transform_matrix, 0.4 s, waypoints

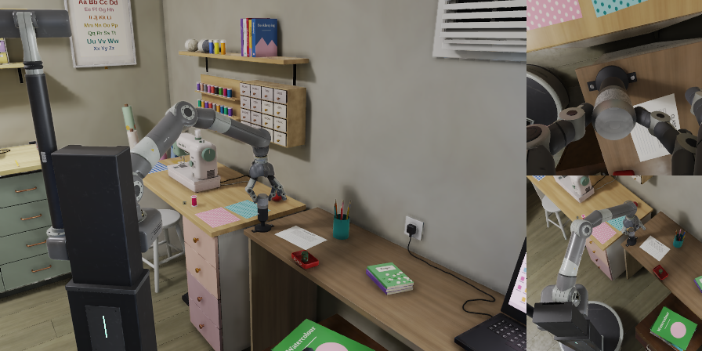R 626 -410 160, 2 -3 -100, 44 -90 3, 45, tips 0 -36 175, 30 95 176, 0 32 178, -30 96 176. Base. Camera -1233 -630 902, 94 11 -32, 11 -99 -1
matrix: 0.898 0.439 0.017 0.626 0.440 -0.898 -0.025 -0.410 0.004 0.030 -1.000 0.160; gripper: 0.045; thumb: 0.000 -0.036 0.175; index: 0.030 0.095 0.176; middle: 0.000 0.032 0.178; ring: -0.030 0.096 0.176
base: 0.000 0.000 0.000

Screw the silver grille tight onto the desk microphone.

matrix: 0.934 -0.356 -0.013 0.625 -0.356 -0.934 -0.028 -0.409 -0.002 0.031 -1.000 0.161; gripper: 0.030; thumb: 0.000 -0.012 0.168; middle: 0.000 -0.003 0.164; ring: -0.030 0.095 0.176
